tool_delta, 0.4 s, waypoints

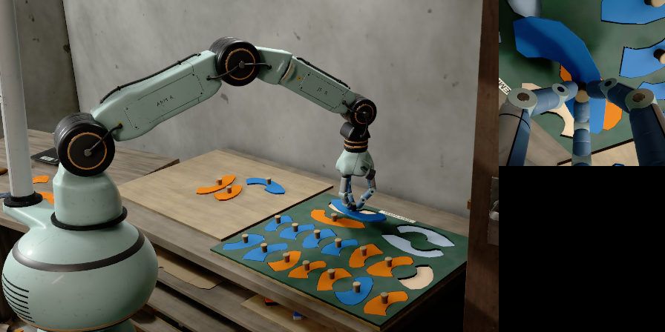R 225 734 1607, -4 100 1, -97 -5 24, 11, tips 0 -13 146, 12 7 145, -12 6 146. Base. Camera 817, -2 36 93, 100 6 0

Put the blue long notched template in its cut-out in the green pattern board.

R500500500500500500489t500509495i487494493m512493493 B499435499
